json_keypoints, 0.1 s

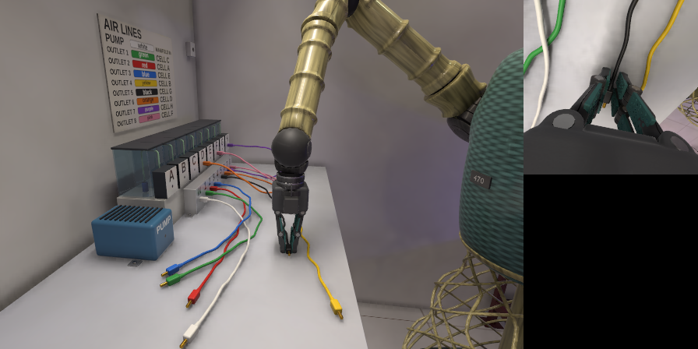R 626 -6 18, 0 0 -100, -100 1 0, 13. Base. Camera 689 629 379, 0 -96 -29, -100 0 1
{"arm": {"points": [625.4, -6.5, 137.8, 642.3, -6.5, 17.8, 608.9, -6.2, 17.8]}, "base": [0.0, 0.0, 0.000]}

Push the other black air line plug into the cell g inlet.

{"arm": {"points": [624.9, -6.6, 135.2, 635.6, -6.7, 15.3, 615.4, -6.5, 15.1]}}
